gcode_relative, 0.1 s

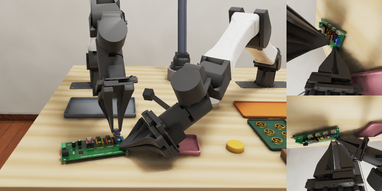R 452 -238 47, 60 12 -79, -20 98 0, 14. L 480 -219 19, 23 -81 -54, -12 53 -84, 1. Camera 1031 -228 361, -92 8 -38, 8 100 2

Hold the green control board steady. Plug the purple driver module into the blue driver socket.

T1 G91 G1 X-0.5 Y1.8 Z-2.6 A0.0 B0.0 C0.0 S9.7
T2 G91 G1 X0.0 Y0.0 Z0.0 A0.0 B0.0 C0.0 S2.1
